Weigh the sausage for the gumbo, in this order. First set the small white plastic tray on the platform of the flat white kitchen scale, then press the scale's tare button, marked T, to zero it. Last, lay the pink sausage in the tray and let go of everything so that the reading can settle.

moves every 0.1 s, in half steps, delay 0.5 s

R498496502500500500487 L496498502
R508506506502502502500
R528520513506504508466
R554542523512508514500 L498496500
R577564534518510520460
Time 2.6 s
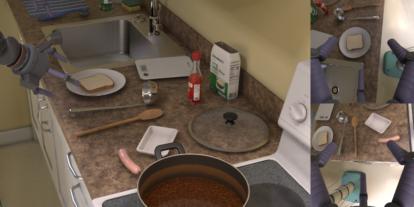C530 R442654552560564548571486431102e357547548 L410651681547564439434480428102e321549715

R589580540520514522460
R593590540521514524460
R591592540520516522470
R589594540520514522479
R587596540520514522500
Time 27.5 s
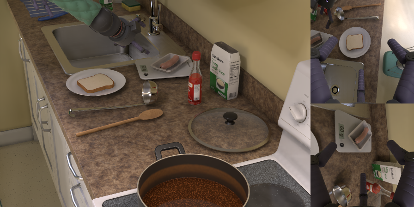C530 R486676669545558568532419548102e396590593 L410651682547564439434480428102e320549715

hold
R500496502
hold
hold
hold
hold
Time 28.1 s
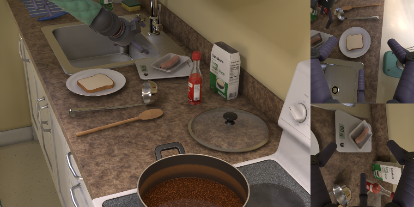C530 R486676669545558568532419548102e396590593 L410651682547564439434480428102e320549714

hold
hold
hold
hold
hold
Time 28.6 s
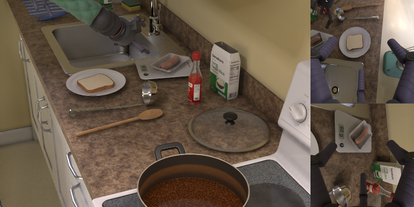C530 R486676670545558568532419548102e396590593 L410651682547564439434480428102e320549714

hold
hold
hold
hold
hold
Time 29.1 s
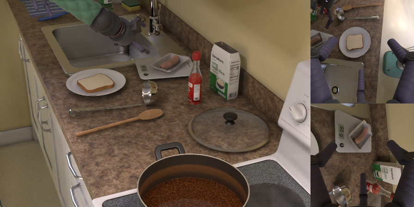C530 R486676670545558568532419548102e396590593 L410651682547564439434480428102e320549714

done
